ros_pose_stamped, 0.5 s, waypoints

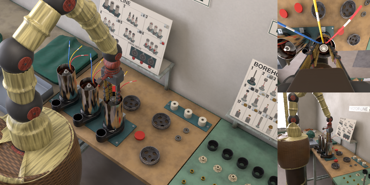R 446 -60 238, 0 0 -100, 0 -100 0, 38. Base. Camera -481 -851 1594, 56 39 -73, 60 -80 4
pose: {position: {x: 0.4462, y: -0.0597, z: 0.2378}, orientation: {x: 1.000, y: 0.002, z: 0.000, w: 0.000}}
gripper: {position: 0.0380}
base: {forward: 0.0000, left: 0.0000, turn_left: 0.000}

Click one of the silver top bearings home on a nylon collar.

pose: {position: {x: 0.4472, y: -0.0601, z: 0.2520}, orientation: {x: 1.000, y: 0.002, z: 0.001, w: 0.000}}
